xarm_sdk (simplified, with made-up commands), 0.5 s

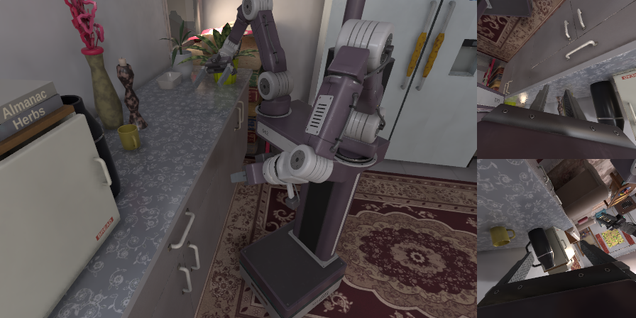R 249 -385 456, 77 51 -39, -47 86 21, 110. L 402 86 355, 7 -79 -61, 97 -8 21, 36. Camera 736 564 819, -46 -68 -57, -83 56 1
right.set_servo_cartesian([248.7, -384.7, 455.8, 151.7, 64.0, -177.1])
right.set_gripper_position(850)
left.set_servo_cartesian([401.7, 85.5, 354.6, 161.0, 49.6, 70.9])
left.set_gripper_position(278)

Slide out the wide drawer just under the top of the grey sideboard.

left.set_servo_cartesian([438.9, 48.5, 265.8, 139.9, 37.0, 54.0])
